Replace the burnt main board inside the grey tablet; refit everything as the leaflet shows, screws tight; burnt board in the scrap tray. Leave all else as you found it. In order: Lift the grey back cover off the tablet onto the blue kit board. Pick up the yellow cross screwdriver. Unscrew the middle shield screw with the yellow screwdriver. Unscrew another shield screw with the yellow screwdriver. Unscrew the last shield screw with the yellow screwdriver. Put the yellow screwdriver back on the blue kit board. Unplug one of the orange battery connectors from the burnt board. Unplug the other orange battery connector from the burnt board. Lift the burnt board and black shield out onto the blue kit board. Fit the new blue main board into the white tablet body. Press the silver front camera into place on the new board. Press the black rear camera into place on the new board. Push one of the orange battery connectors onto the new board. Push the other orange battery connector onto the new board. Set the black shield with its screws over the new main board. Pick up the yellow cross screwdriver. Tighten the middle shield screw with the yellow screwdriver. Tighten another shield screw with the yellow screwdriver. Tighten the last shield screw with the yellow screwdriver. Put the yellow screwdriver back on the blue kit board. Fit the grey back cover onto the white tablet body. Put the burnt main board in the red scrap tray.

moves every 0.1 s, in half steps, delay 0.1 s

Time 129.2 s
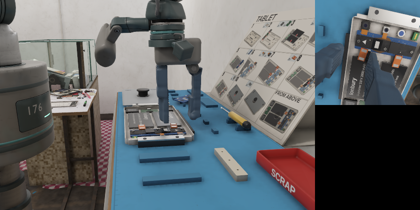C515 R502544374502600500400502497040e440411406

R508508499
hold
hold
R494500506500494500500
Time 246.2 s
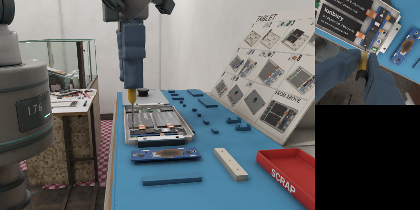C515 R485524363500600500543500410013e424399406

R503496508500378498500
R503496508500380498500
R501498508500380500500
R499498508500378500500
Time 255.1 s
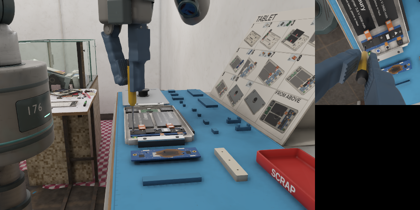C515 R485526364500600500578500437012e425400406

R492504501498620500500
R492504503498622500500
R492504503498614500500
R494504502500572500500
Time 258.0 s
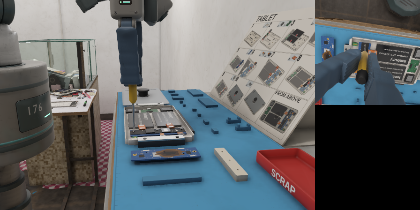C515 R484524366501600501490499600013e423398408

R492498499500378502500
R494500496500378502500
R494502496500386500500
R496506498498426500500
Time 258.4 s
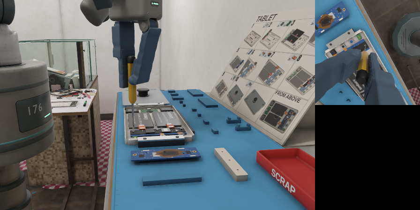C515 R483525366500600501423500564013e423398407

R498508502498480500500
R500506506498544500500
R501504508500592500500
R503504508500614500500
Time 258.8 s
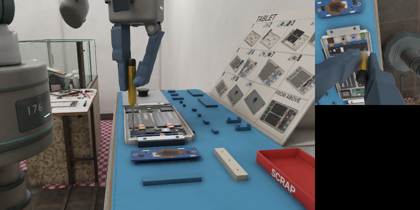C515 R482526365500600500405500530013e424398407

R504504506502620498500
R504504506502620498500
R504504504500620498500
R504504504500620498500
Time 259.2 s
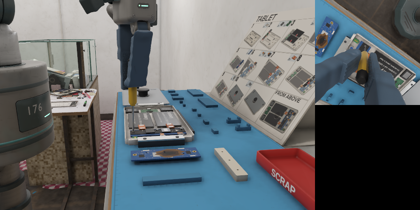C515 R483526366499600500466500594013e424399407

R504504502500620498500
R504504500500620498500
R504504500500620498500
R504504498500620498500
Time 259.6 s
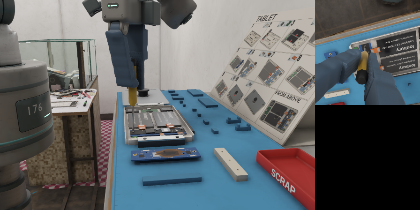C515 R485526366499600500550500587013e425399407

R502504498498620498500
R502504496498620498500
R500504496498620498500
R498504496498620498500
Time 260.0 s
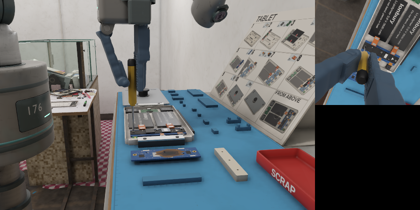C515 R485526365499600500598501518012e426400407

R498504496498620498500
R496504496498622498500
R494504496500622500500
R494504498500620500500
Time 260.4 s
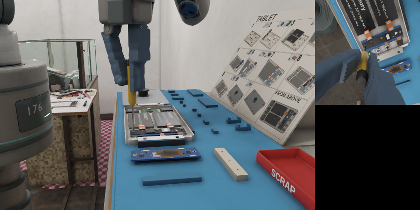C515 R485526364500600500577500437012e425400406

R492504501498620500500
R492504503498620500500
R492504503498612500500
R494504502500572500500
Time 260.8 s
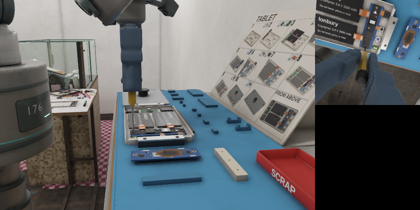C515 R484526363500600500502500400013e425400406

R498504502500528500500
R498504502500506500500
hold
hold
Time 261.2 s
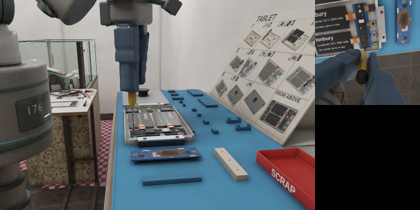C515 R483526363500600500471500404013e424400406

R498496502
R498490502498496500500
R500488502498470500500
R502490504500438500500
R504494504500408500500
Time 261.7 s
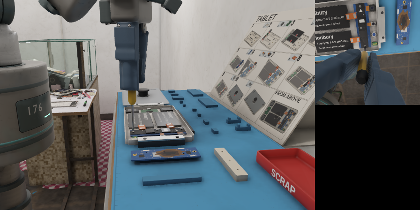C515 R483525363500600500479500402013e424399406

R504498504500388500500
R504498506500380498500
R504498506500378498500
R502496506500378498500
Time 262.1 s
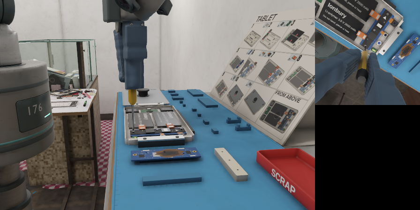C515 R485525363500600500552500415013e425399406

R501496508500378500500
R501496508500378500500
R499498510500378500500
R497498510500378500500
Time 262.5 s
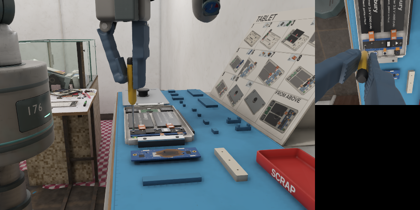C515 R486525364500600500599500488013e425399407

R495496508502378500500
R494496506502378500500
R494498506500378500500
R492498507500378500500
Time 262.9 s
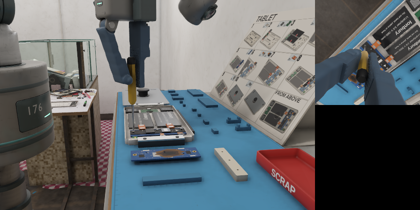C515 R485524366500600500572500570013e424399407

R492496505500378500500
R492498503500378500500
R492498501500376500500
R492498501500376502500
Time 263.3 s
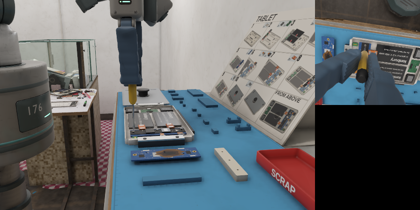C515 R484525366501600500491500600013e423398408

R492498499500378502500
R494500496498378500500
R494502496498386500500
R496506498498428500500
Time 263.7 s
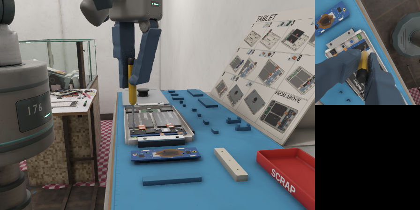C515 R483525365500600501416500554013e423398407

R498508502500480500500
R500508506500544500500
R503508508500592500500
R503508508500616500500
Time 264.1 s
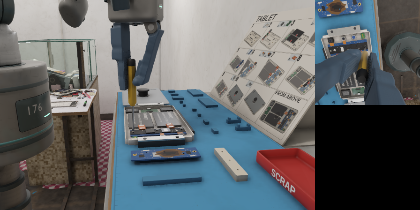C515 R482525365500600500407500537013e423398407

R505508508500620500500
R504508506502620498500
R504508504500620498500
R504508504500622496500
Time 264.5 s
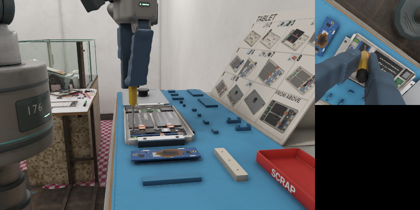C515 R484525366499600499466500594013e424399408

R504508502500622498500
R504508500500620498500
R504508500500620498500
R504508498500620498500
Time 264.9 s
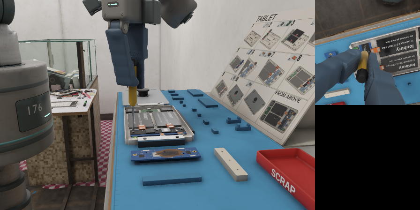C515 R485525366499600500550501587013e425399407

R502508498498620498500
R500508498498620498500
R500508496498620498500
R498508496500622498500
